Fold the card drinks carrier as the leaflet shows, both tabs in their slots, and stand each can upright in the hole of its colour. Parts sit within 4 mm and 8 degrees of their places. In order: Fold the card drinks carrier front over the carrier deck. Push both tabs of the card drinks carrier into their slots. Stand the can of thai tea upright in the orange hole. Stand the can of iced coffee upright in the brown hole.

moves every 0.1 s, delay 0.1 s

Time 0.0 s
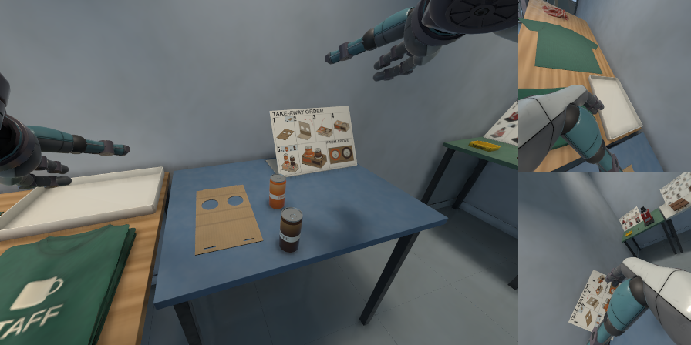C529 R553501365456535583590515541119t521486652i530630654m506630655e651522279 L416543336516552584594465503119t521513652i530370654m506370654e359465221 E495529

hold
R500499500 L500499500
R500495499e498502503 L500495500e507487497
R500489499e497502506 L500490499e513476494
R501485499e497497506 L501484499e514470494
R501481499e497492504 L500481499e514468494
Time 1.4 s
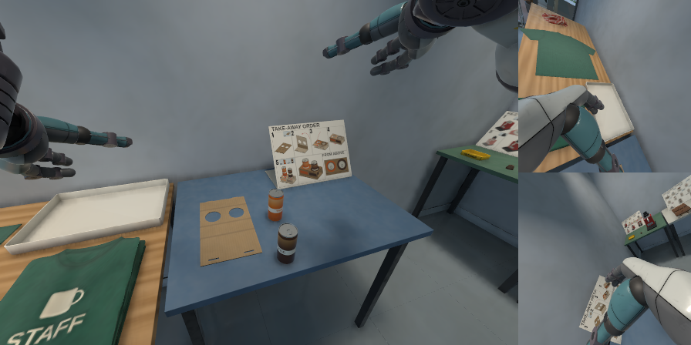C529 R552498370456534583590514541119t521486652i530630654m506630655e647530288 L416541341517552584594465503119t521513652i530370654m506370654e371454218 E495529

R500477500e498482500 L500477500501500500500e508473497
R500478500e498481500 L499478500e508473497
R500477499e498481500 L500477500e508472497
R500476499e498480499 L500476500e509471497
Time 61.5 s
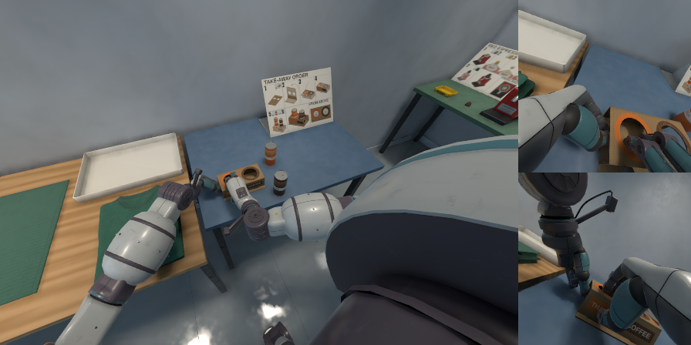C550 R473670370476577559473436572024t519536652i529581654m506580654e607622322 L458678376570568524557469424000t522456654i527442652m509444579e401636232 E462550

L502511500i501504498
Lt499484494
Rt499505499i500494498 Lt500483494
R500504503501499500500t500502500i500498500m500499500 Li500506498
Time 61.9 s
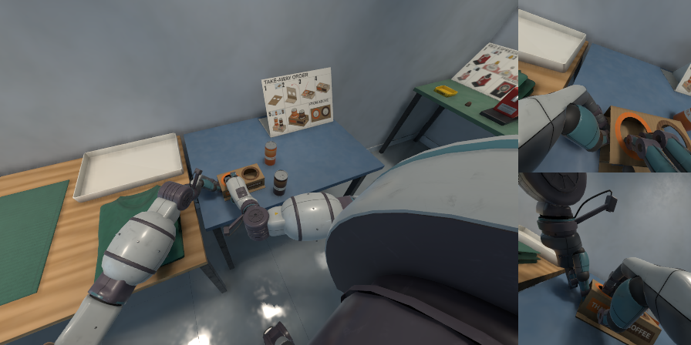C550 R473670370476577559473437572024t519536652i529581654m506580654e607622322 L458679376570567524557468424000t523456654i528441652m509444579e401636232 E462550

R499507505502498500500t500499500i500501500m500501500 Lt499482495
R500506505501498499500 Li499507498
R500504505498499498500t500498500m500501500
R499500506495500497500i500500499m500501500 L502510500t500482494
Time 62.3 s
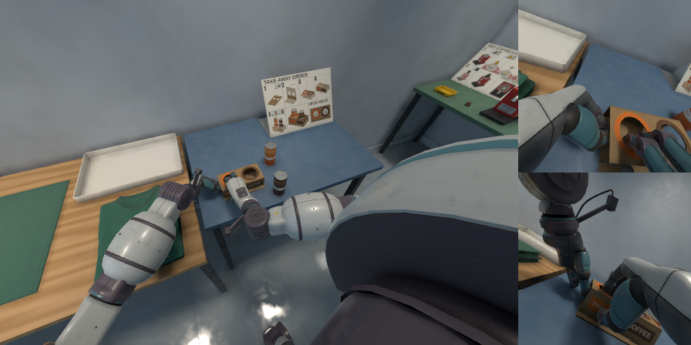C550 R473671371476577559471437572026t519535652i529583654m506581654e607622322 L458679377570568524557469424000t522455654i527442653m509444579e401636232 E462550

R499497505494500497500t500497500i500502500m500503500 L501509499t501481494i501507497
R499493505494500497500t500494500i500505500m500507500 L500507499i501507497
R500490505494500498500t501493501i500505501 L498503499
R499485503494499498500t502493502i500504501m500505501 L495499498i500508497
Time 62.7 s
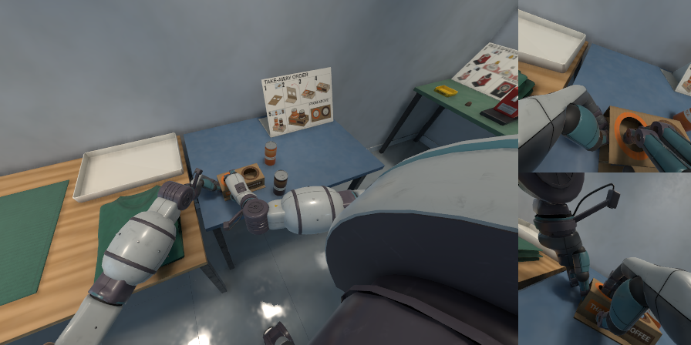C550 R473668371479583551469445577038t519528652i529587654m506587654e607619325 L458678376570568524557469424000t522455654i527441653m509444579e401636231 E462550

R499480501495499498500 L490496496t501481494
R500473501497500498500t501497500i500504500m500504500e501487512 L484491493
R502469500498501499500m500504500e502486512 L479485491
R505468502498503501500m500503500e504486510 L477478490t502490497i500502499m500501502
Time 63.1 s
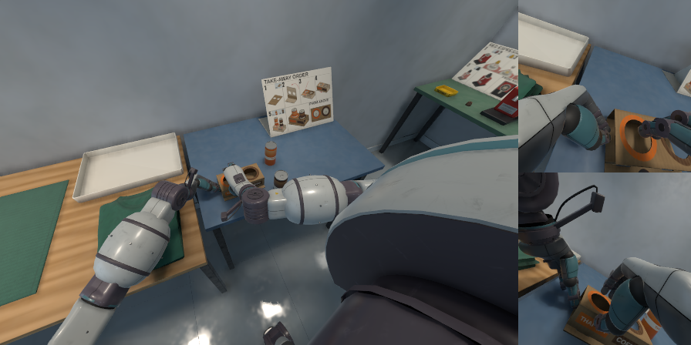C550 R473657372480586547467449580047t521524653i529591655m506591654e608614329 L452674373569568524557469424000t520453654i526440654m509444579e397634228 E462550

R510471506497505504500t501500500 L477473490t502507499i498485501m500500507
R517477511496509506500t500497500i500504500m500504500 L481470492t501520500i496475502m500503511
R522485515495512508500t500494500i500507500m500507500 L485470494t501522500i497473500m500501510
R526491518494514510500t500490500i500510500m500510500 L490478496t500515500i498482500m500501508
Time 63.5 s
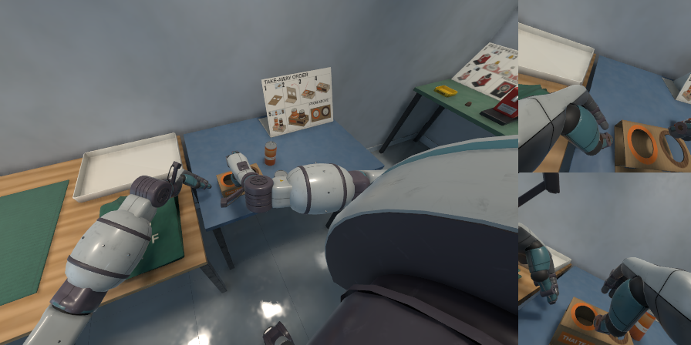C550 R478648375479587545478451584051t521522653i529594655m506594654e611610331 L444664371569568524557469424010t521464653i523422655m509446588e391631226 E462550

R527493519494515511500t500489500i500511500m500511500 L494485498m500500503
R528494519494516510500t500488500i500511500m500511500e513490497 L498494499m500500502
R528494519495516510500i500508500m500508500e512490498
R527494520495516510500e512490498 Le496497501
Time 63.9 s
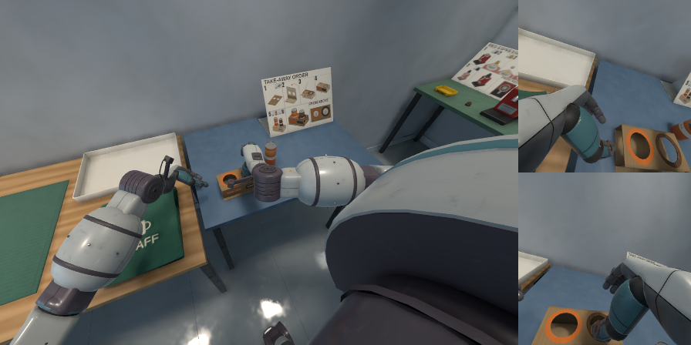C550 R488644382474587542504457590077t521509653i529607655m506607654e617606329 L442658370569568524557469424025t521474653i522410655m509446593e388629225 E462550

R527495519494516511500e512491497
R527493520494516511500e511490497
R528494519494515510500e512489497
R528493519495515510500e511489497 L500501499
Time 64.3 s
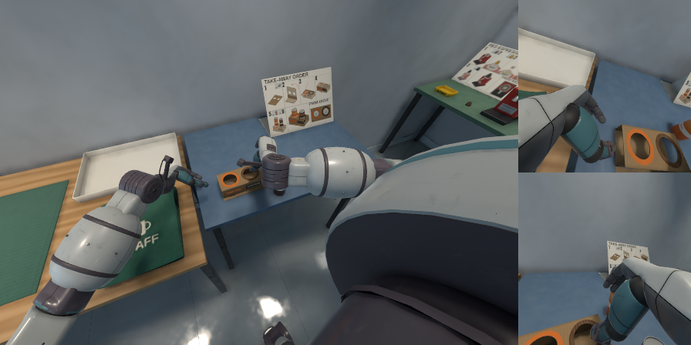C550 R500641390469586542530467590083t521506653i529609655m506610654e622601328 L442658370569568524557469424025t521474653i522410655m509446593e387628225 E462550

R528494518494516510500e510489497
R528494519494516510500e510489497
R527494519494516510500e510490497
R528496519494516510500e509491497
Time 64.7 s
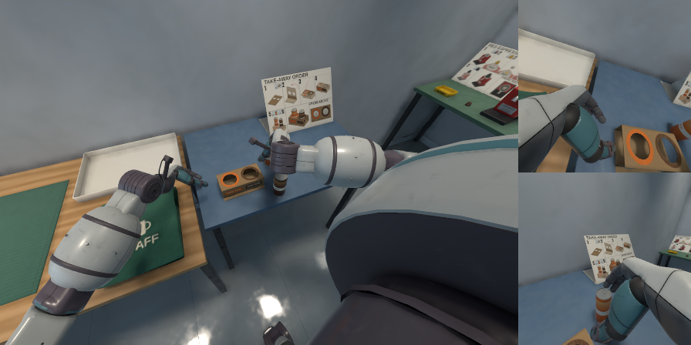C550 R511638398465584542553481582083t521506653i529610655m506610654e627596327 L442658370569568524557469424025t521474653i522410655m509446593e387627225 E462550

R527493519495515510500
R522499518495513509500
R516506517496511507500
R508513515497508505500
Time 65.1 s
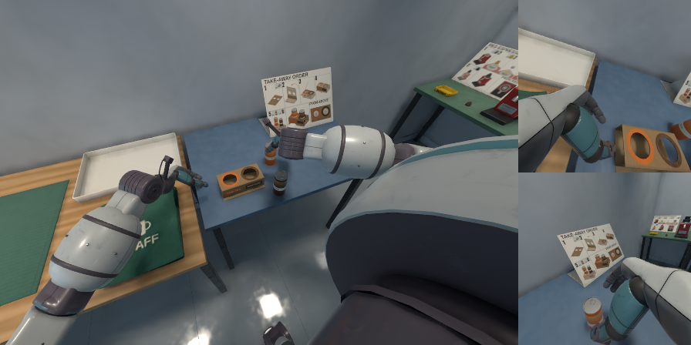C550 R521637406461581543572497570083t521506653i529610655m506610654e630593325 L442658369569568524557469424025t521474653i522410655m509446593e387628225 E462550

R502517512499505503500e493514498
R498516508
R497512505500501500500
R498505503
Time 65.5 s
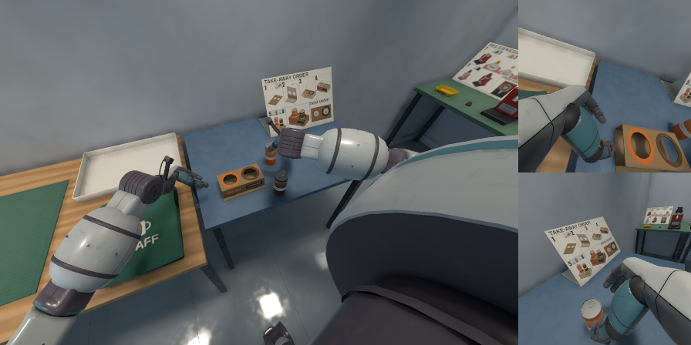C550 R522643409461581544575500566083t521506653i529610655m506610654e629597324 L442658369569568524557469424025t521474653i522410655m509446593e387628225 E462550

hold
hold
R500501499
hold
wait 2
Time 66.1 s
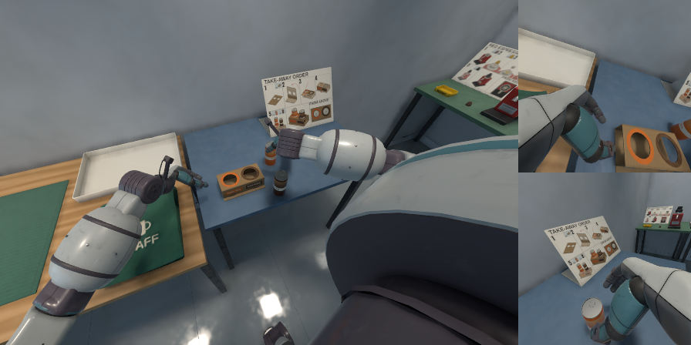C550 R522644410461581544575500566083t521506653i529610655m506610654e628599324 L442658369569568524557469424025t521474653i522410655m509446593e387628225 E462550

R501500499
hold
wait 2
R499502501
R497505503
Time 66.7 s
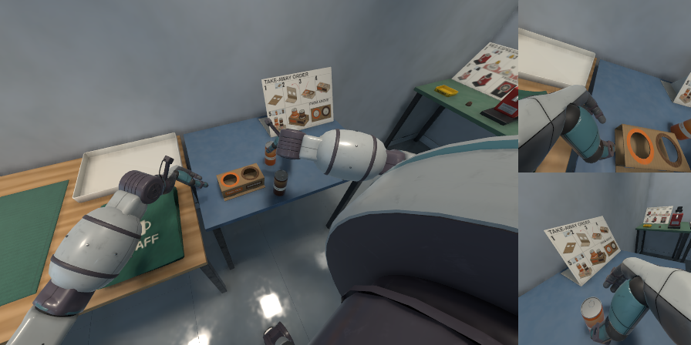C550 R522644410461581544575500566083t521506653i529610655m506610654e628598324 L442658369569568524557469424025t521474653i522410655m509446593e387628225 E462550

R496511506
R494515509t500504500i500498500m500498500
R493518510t500508500i500495500m500495500
R492518510e488513501
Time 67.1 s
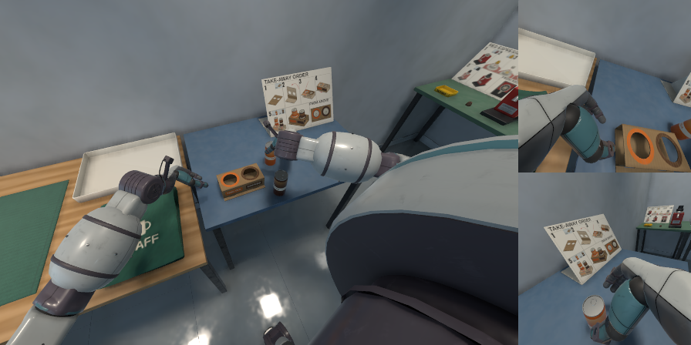C550 R520648412461581544575500566082t521507653i529609655m506610654e626602323 L442658369569568524557469424025t521474653i522410655m509446593e387628225 E462550

R492518509t500505500i500495500m500495500
R493514508t501500500i501500500m500499500
R495512505t500504500i500497500m500499500
R497506504t500501500i500499500m500499500
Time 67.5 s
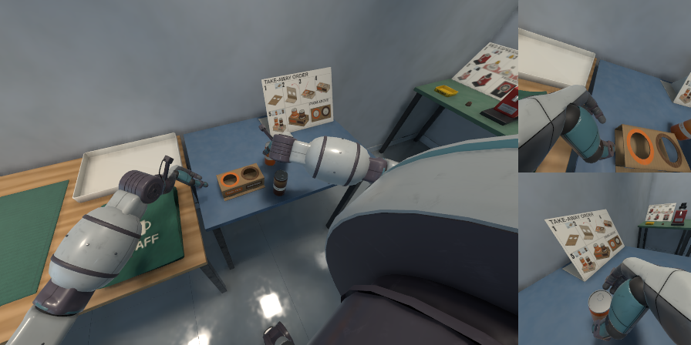C550 R517655416461581544575500566070t521514653i530604655m506604654e621608324 L442658369569568524557469424025t521474653i522410655m509446593e387628225 E462550

Rt500502500i500498500
Rt500507500i500495500m500496500
Rt500499500i500498500m500498500
Rt500504500i500497500m500498500
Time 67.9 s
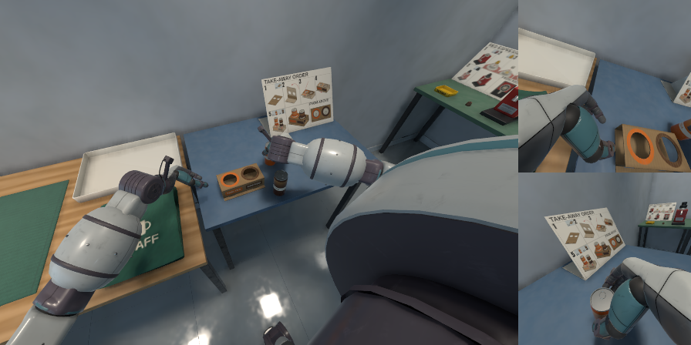C550 R516656417461581544575500566065t521517653i530602655m506603654e619609324 L442658369569568524557469424025t521474653i522410655m509446593e387628225 E462550

Rt500499500m500499500
Rt500504500i500495500m500495500
Rt500504500i500495500m500495500
Ri500495500m500495500
Rt500498500i500495500m500495500
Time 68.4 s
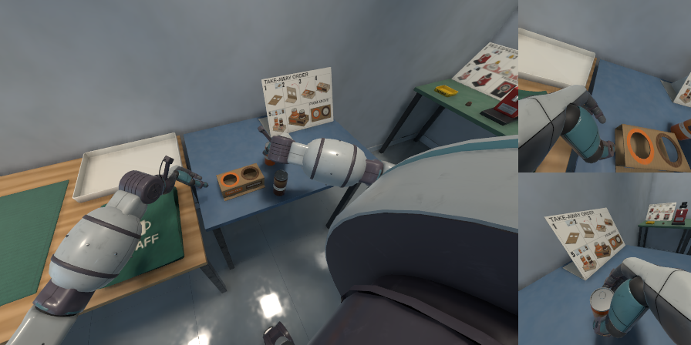C550 R516656417461581544575500566056t521520653i530596655m506598655e619609324 L442658369569568524557469424025t521474653i522410655m509446593e387628225 E462550

Ri500495500m500495500
Ri500495500m500495500
Ri501500500m500495500
Ri500501500m500495500
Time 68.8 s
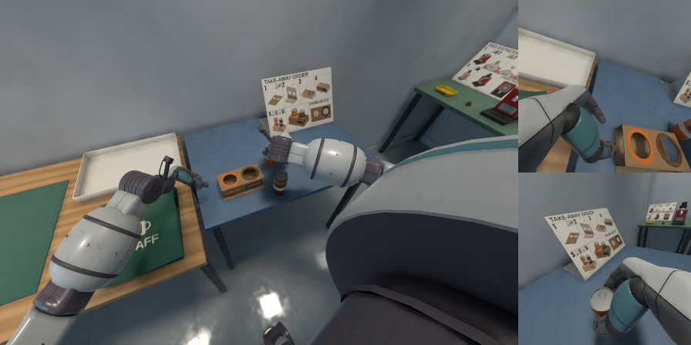C550 R516656417461581544575500566053t521518653i530591655m506592654e619609324 L442658369569568524557469424025t521474653i522410655m509446593e387628225 E462550

Rm500495500
Rt500505500i500497500m500499500
Rt501511499i500492499m500498499
Rt501518498i500489498m500496498
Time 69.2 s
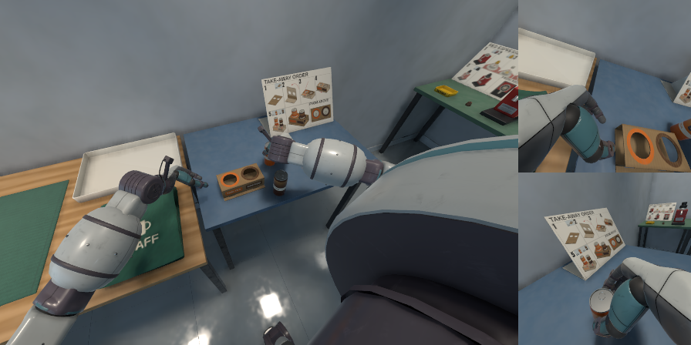C550 R516656417461581544575500566050t521519653i530590655m506588655e619609324 L442658369569568524557469424025t521474653i522410655m509446593e387628225 E462550

Rt501517498i500490498m500495498
Rt501518497i500488497m500493498
Ri499489498
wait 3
R500495499
R499489499
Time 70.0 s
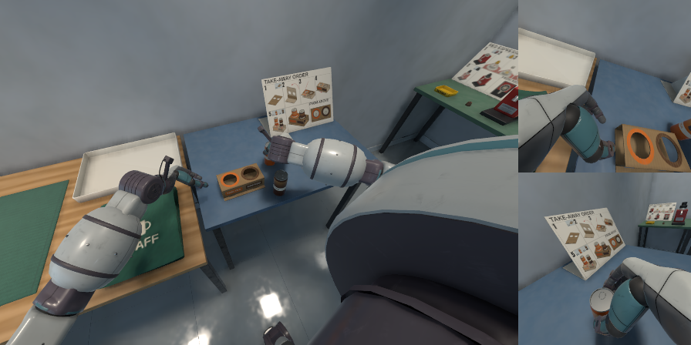C550 R516656417461581544575500566047t521521653i529589655m506588654e619609324 L442658369569568524557469424025t521474653i522410655m509446593e387628225 E462550

R497478498500499500500
R494470496500498500500e503487508
R490466492500494500500e505483510
R485467489500490500500e507481509
